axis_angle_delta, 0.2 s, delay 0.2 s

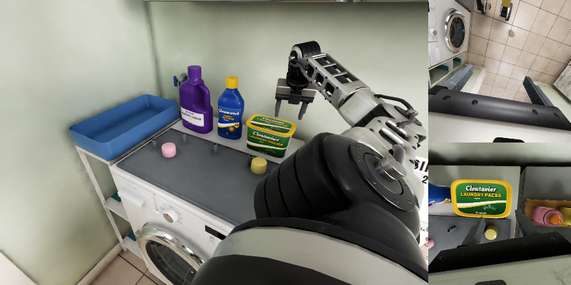R 143 -765 192, 6 -26 -96, -98 -20 -1, 66. L 379 140 451, 0 0 -100, 0 100 0, 110. Base. Head -63 34. Camera 80 -79 512, 37 -74 -56, -89 -45 0

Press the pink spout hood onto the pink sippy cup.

right position: 10.0 3.4 0.1; rotation: -0.10 -0.03 0.99 11.3
left position: 0.0 0.0 0.0
